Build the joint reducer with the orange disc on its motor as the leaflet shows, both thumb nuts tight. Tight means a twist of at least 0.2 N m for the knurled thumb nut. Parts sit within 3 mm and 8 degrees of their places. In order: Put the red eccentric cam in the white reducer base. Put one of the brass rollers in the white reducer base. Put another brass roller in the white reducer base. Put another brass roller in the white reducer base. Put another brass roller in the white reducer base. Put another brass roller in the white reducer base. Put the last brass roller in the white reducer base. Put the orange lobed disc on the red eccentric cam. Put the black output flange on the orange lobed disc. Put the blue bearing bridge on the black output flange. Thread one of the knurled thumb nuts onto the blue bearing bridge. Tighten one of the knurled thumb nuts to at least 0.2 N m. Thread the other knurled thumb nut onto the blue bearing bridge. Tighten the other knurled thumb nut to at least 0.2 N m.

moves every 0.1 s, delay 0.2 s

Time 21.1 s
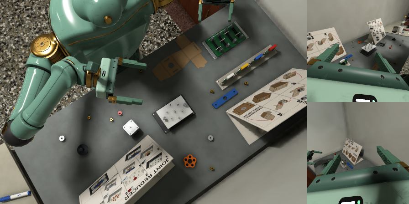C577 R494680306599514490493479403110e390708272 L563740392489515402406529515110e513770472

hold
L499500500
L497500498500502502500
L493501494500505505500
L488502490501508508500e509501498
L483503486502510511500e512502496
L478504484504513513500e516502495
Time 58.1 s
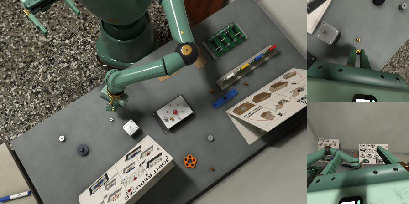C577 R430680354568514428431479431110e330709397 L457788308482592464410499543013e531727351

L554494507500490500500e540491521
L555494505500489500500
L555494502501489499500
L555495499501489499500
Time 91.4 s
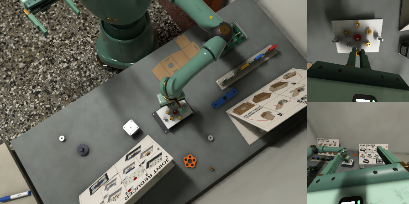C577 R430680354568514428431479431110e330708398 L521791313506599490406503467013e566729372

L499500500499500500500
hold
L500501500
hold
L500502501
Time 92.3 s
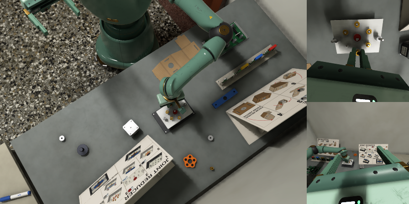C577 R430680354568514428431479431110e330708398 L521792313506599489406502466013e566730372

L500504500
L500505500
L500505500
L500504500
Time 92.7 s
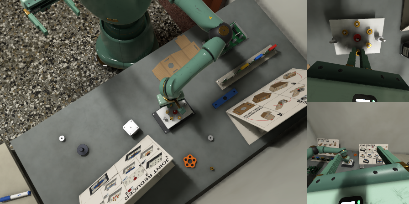C577 R430680354568514428431479431110e330708398 L521794314506599489406502466013e566730372

L500504500
hold
hold
hold
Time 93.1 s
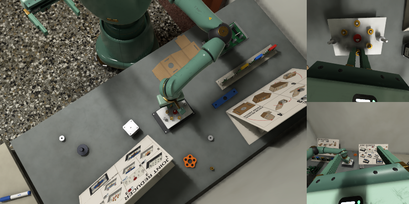C577 R431680354568514428431479431110e330708398 L521796314506599489406502467013e565731372

L500500500
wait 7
L500500500500500500510
L500500500500500500506
L500498501
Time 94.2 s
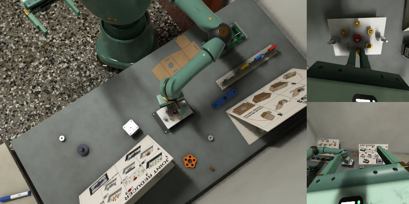C577 R431680354568514428431479431110e330708398 L521795314506599489406502467017e565731372

L500492500
L501484502
L502475511
L504470521
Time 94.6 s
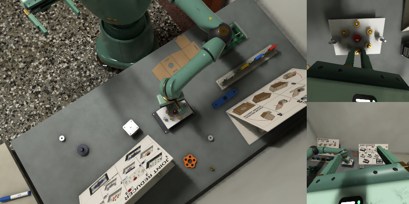C577 R431680354568514428431479431110e330708398 L521793313506599489406502467019e566731372

L507471532
L508476539
L508482540
L507486535
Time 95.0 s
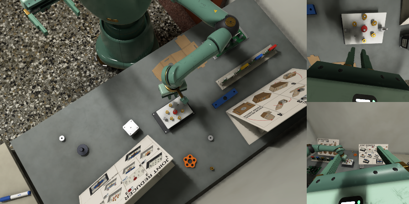C577 R430680354568514428431479431110e330708398 L523782324506599488406502467019e571726378

L505490526
L503494517
L501498509
hold
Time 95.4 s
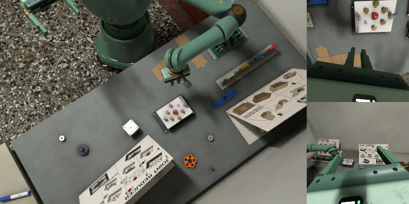C577 R431680354568514428431479431110e330709398 L525776337506599488406502467019e578723388

L500500501500500499500
hold
hold
hold
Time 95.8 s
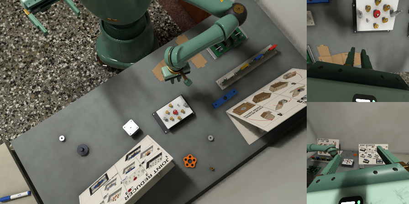C577 R430680354568514428431479431110e330708398 L525776338507599488406503467019e578723389

B502499500
B504498500
B507497500
B510496500
B512495500
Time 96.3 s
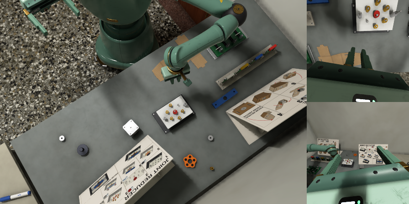C577 R430680354568514428431479431110e330708397 L525776337507599488406503467019e578723388

B515494500
B517493499
B519492499
B521491500
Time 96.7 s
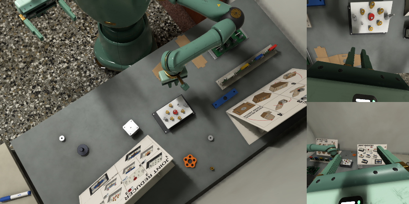C577 R427680349568514428431479431110e327708392 L522776333507599488406503467019e575723383

B523491500
B524490500
B526489500
B527489499
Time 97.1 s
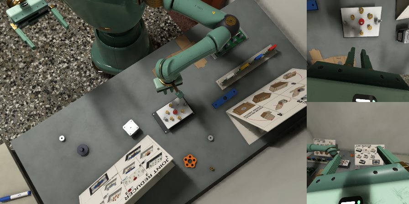C577 R422680341567514428431479431110e322708384 L516776324507599488406503467019e569723375

B527489499
B526489500
B526489500
B526489499
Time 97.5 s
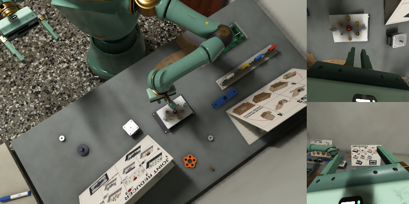C577 R415680330567514427430479431110e315708374 L509776314507599488406503467019e563723364

B526490499
B525490500
B523490500
B522491500
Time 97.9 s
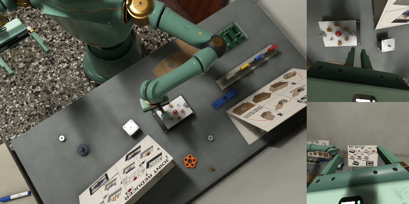C577 R408680320567514427430479431110e308708364 L503776303507599488406503467019e556723354

B520492500
B518493500
B516493499
B513494499
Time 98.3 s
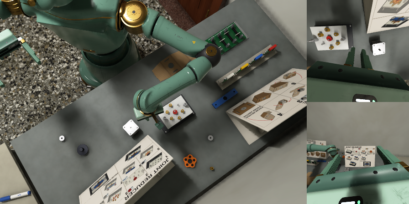C577 R403680312567514427430479431110e303708355 L497776295507599488406503467019e550723345

B510496500
B508497500
B505498500
hold
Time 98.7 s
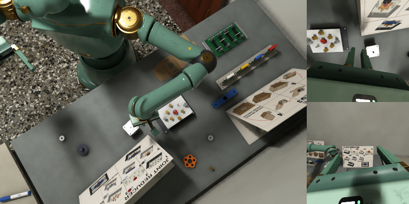C577 R399680306567514427430479431110e299708350 L493776289507599488406503467019e547723340

hold
hold
hold
hold
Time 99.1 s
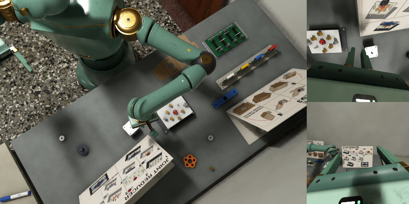C577 R398680305567514427430479431110e298708349 L493776288507599488406503467019e546723339

hold
hold
L509500499499499500500
L520501497498497499513
